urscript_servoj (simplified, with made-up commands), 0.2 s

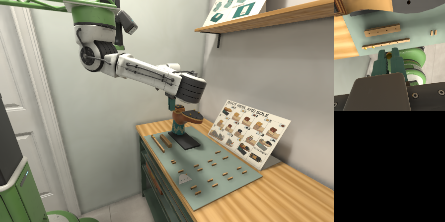R joints 47 75 -96 137 75 -97 89, 706 89 1062, 0 0 -100, 0 -100 0, 10. Torso joints 557. Base. Camera 287 -680 1365, 42 84 -35, 90 -44 2
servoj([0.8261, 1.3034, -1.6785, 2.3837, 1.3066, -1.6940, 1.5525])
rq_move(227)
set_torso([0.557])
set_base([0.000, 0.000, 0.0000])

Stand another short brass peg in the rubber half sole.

servoj([0.8362, 1.3480, -1.5917, 2.2847, 1.3880, -1.7043, 1.4371])
rq_move(240)
set_base([0.000, 0.000, -0.0002])
